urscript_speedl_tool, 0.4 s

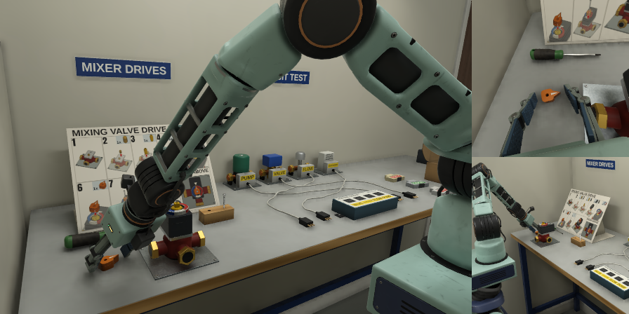R -263 373 614, -50 76 41, 64 0 77, 68. Base. Camera 401, 1 23 97, 100 -3 0

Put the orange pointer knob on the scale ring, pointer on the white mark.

speedl(in_tool([-0.001, 0.001, 0.001, 0.00, 0.00, 0.00]), a=5)
rq_move(190)
set_base([0.000, 0.000, 0.000])
